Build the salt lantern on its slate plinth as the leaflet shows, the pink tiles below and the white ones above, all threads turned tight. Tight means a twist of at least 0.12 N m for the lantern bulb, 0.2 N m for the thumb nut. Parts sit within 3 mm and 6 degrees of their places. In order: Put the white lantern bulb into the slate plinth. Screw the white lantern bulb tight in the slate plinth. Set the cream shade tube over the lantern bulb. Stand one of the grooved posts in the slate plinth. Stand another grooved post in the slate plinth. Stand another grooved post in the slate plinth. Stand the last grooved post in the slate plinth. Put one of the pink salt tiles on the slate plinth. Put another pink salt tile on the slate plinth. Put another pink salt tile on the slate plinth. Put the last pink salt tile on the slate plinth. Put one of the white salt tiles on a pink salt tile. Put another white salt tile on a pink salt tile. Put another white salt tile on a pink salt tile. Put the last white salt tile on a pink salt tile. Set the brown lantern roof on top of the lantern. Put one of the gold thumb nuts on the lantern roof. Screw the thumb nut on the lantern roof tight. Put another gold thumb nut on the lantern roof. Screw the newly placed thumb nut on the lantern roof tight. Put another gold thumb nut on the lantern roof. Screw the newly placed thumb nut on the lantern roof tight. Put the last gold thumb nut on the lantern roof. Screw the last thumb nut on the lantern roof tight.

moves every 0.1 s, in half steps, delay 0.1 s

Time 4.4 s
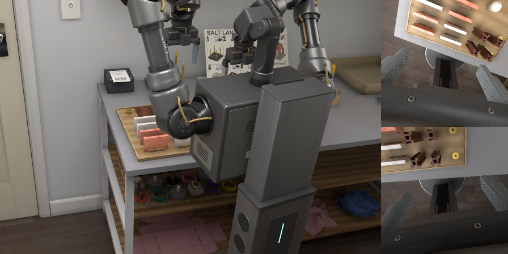C531 R553676634500600500588500547110e605601671 L499659624500600500588500547110e470577562

hold
R500506500 L500506500
R500520500e499518502 L500520500e499518502
R500534500e500534500 L500534500e500534500
R500540500e501542498 L500540500e501542498
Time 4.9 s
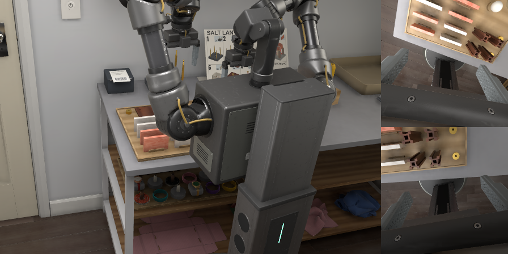C531 R553679634500600500588500547110e604602671 L499663624500600500588500547110e470579563

R500532500e502536497 L500532500e502538497
R500518500e502520497 L500518500e502522497
hold
hold
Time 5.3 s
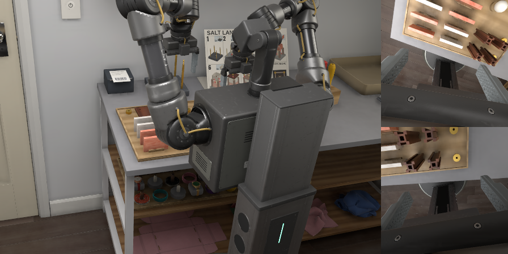C531 R553685634500600500588500547110e605610671 L499668624500600500588500547110e470586562

hold
hold
hold
B500500502
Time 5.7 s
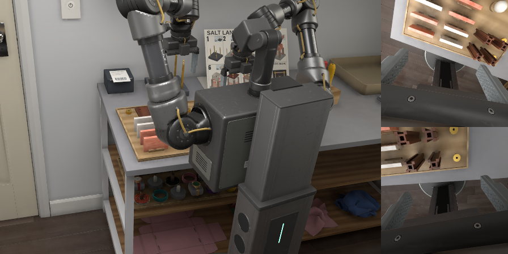C531 R553685634500600500588500547110e605609671 L498668624500600500588500547110e470586562

B500500508
B500500516
B500500523
B500500530
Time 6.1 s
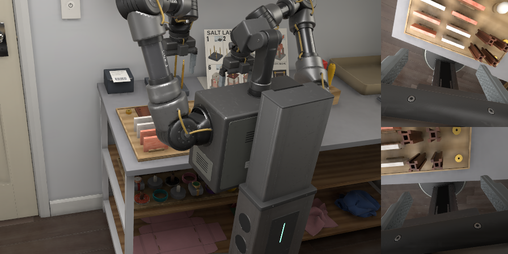C531 R551685633500600500587500550110e602609672 L497668622500600500587500550110e470586560

L500500497 B500500537
L500500497 B500500544
B500500549
R498500499 L498500499 B500500555
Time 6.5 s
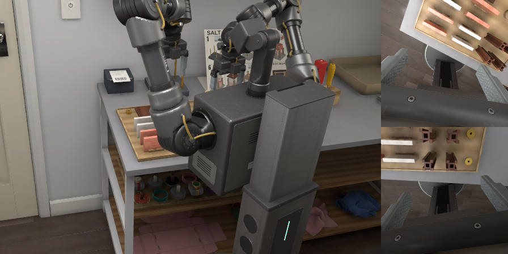C531 R542685631500600500580500560110e589609675 L489668613500600500580500560110e470586549

B500500561
B500500566
B500500570
B500500573
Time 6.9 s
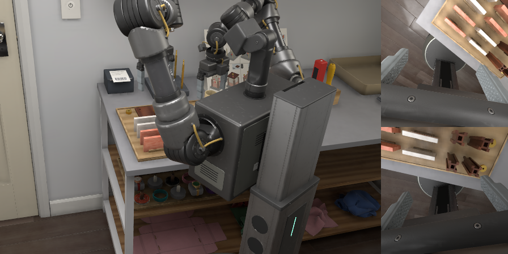C531 R528685625500600500567500574110e567609677 L479668597500600500567500574110e473586532

B500500576
B500500579
B500500580
B500500582
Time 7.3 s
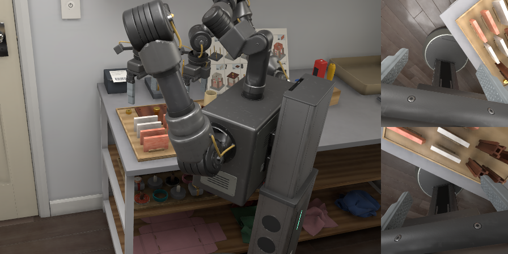C531 R513685614500600500548500588110e539609674 L472668576500600500548500588110e481586511

L501500498 B500500583
B500500583
B500500582
B500500582
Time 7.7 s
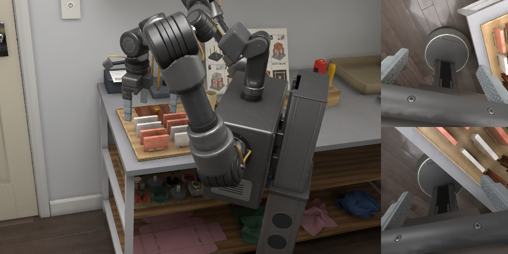C531 R500685598500600500525500597110e510609663 L470668551500600500525500597110e495586490

B500500580
B500500576
B500500573
B500500569
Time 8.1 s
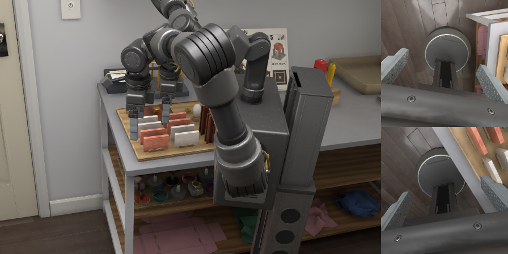C531 R492685581500600500501500600110e486609646 L474668528500600500501500600110e513586475

B500500565
B500500560
B500500555
B500500549
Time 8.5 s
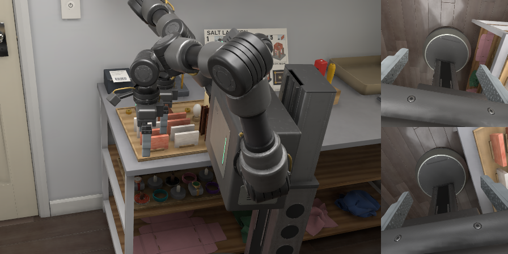C531 R488685566500600500481500598110e469609628 L481668511500600500481500598110e530586466

B500500542
L499500502 B500500536
B500500530
B500500523
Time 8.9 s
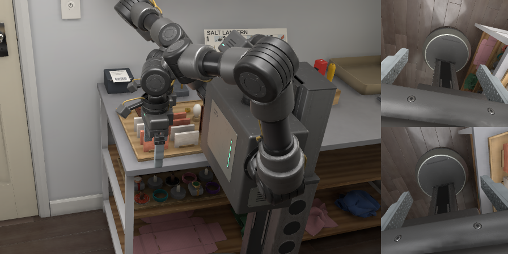C531 R488685556500600500469500595110e461609614 L488668500500600500469500595110e543586462

B500500516
R500500503 L499498502 B500500508
B497500502
L500500503 B489500499
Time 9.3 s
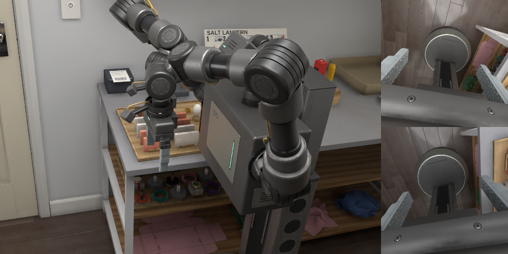C531 R488685553500600500465500594110e458609609 L490668497500600500465500594110e547586461

B478500499
B467500499
B457500500
B449500500
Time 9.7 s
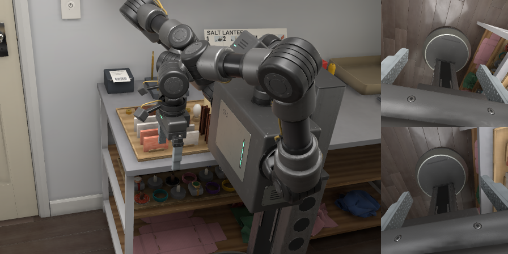C531 R498685557501600500466500594110e466609612 L500669501500600500466500594110e555586464

B443500500
B438500500
B435500500
B435500499
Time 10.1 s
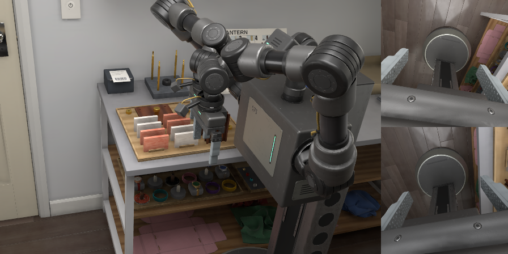C531 R522685566500600500466500594110e489609621 L524668510500600500466500594110e578586472

B437500499
B441500500
B447500500
B456500500
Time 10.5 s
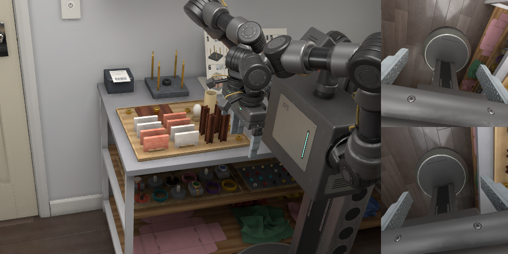C531 R548685575500600500466500594110e515609630 L550668520500600500466500594110e604586482

B466500500
B476500500
B488500500
hold
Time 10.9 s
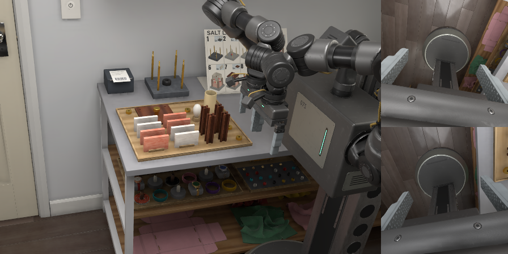C531 R561685580500600500466500594110e530609636 L563668524500600500466500594110e619586487

hold
hold
hold
hold
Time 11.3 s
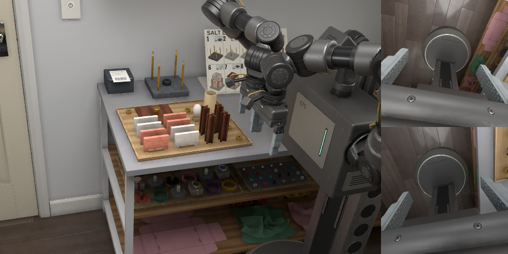C531 R560685580500600500466500594110e530609636 L562668524500600500466500594110e620586487

hold
hold
hold
hold
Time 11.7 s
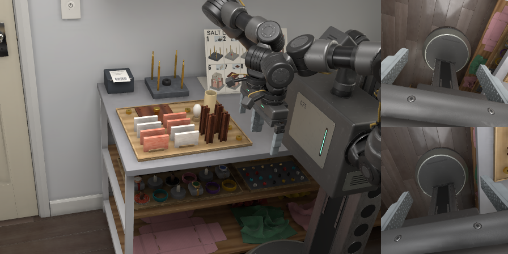C531 R560685580500600500466500594110e530609636 L562668524500600500466500594110e620586487

R503500500498502496500
R502500497495502494500
R502498497495502491500e480522513
R504498495493504487500
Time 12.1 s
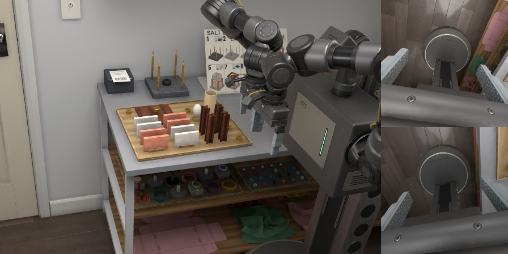C531 R561685579503600498467503594110e529611637 L562668524500600500466500594110e620586487

R504498495489506484500e470538522
R504498495489508481500
R502496497489510479500e466552531
R501494496486512476500
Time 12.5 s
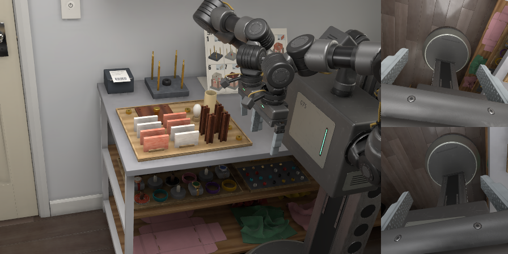C531 R561684578515598490473514595110e523618642 L562668524500600500466500594110e620586487

R497494498485514473500e463570545
R493492499485516471500e463580547
R486492502483520469500e470584555
R481492505484522468500e475588562
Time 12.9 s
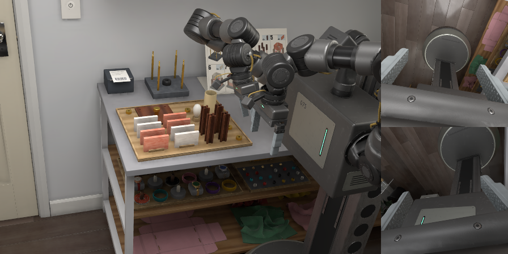C531 R560683578533591476488529595110e516632651 L562668524500600500466500594110e620586487

R477492510483524467500e484592566
R472492514483528467500e492596572
R464496520486530466500e501596577
R459500527489532466500e512590583
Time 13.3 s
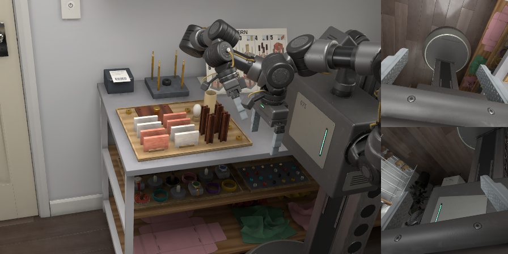C531 R555681581547577458515541590110e512652666 L562668524500600500466500594110e620586487

R453502534489536466500e524592587
R450506542490538467500e534586590
R449512549493538467500e547576590
R449516556497540468500e558564588
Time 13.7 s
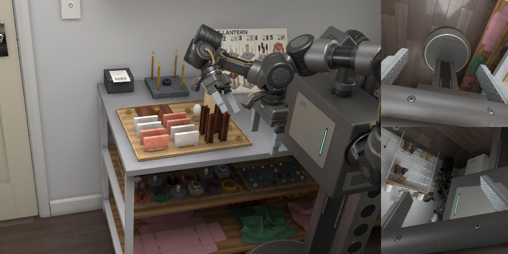C531 R544682589551561439548540578110e518671684 L562668524500600500466500594110e620586487

R448520564500542470500e568550588
R449522569502542474500e575534586
R452522574504542475500e579518584
R457522578508542476500e582504576
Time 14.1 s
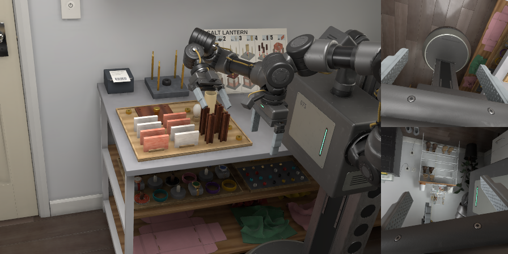C531 R533686603541550424577526558110e532682703 L562668524500600500466500594110e620586487

R464522579512540479500e580486570
R469520580515538481500e578474560
R474514579518536483500e576456552
R480510575521534486500e571440542
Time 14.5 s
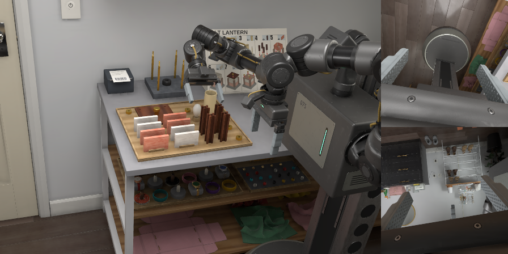C531 R526691621525552418594508534110e550680718 L562668524500600500466500594110e620586487

R483504568523530487500
R485500562524526488500e548426520
R486496555526524490500e540420511
R489494544527520491500e529416502
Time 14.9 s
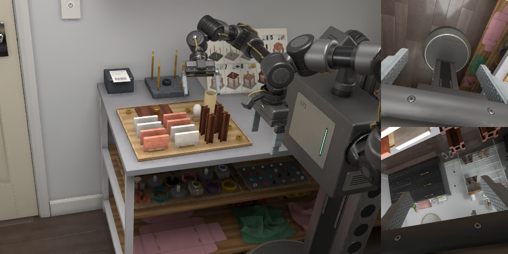C531 R522691635513563424599495513110e564666725 L562668524500600500466500594110e620586487

R490490535526516492500e522410492
R490488525525514494500e513412483
R491488515525512494500e504418475
R489490507524508496500e495424471
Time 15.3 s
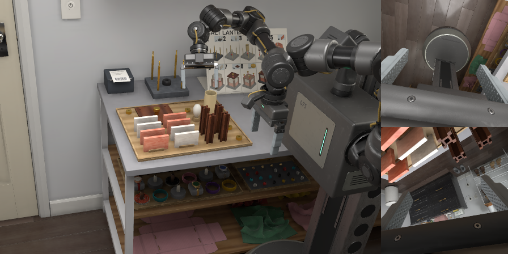C531 R520689642509576436599488499110e569648723 L562668524500600500466500594110e620586487

R490490500521504496500e489430466
R491490493521502496500e484436462
R493494487519502495500e479444458
R492496484518500496500e478450460
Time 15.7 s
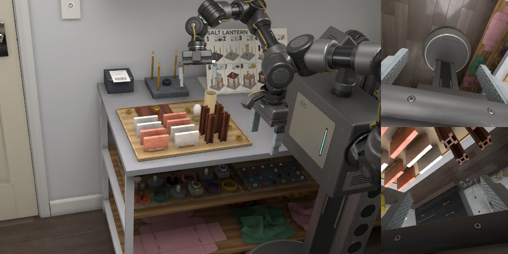C531 R518687642510585449599485494110e566632716 L562668524500600500466500594110e620586487

R493498482515498497500e478458463
R496500482512498497500e479466466
R496500482510498497500e479474468
R495502484510498497500e481478473
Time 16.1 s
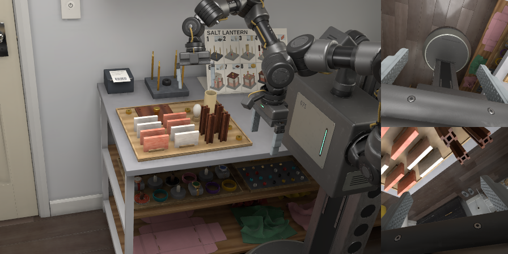C531 R517687638513590459598482493110e561623707 L562668524500600500466500594110e620586487

R497502485507498498500e484482475
R500502487506498499500e487488480
R501502493504498498500
R500500497
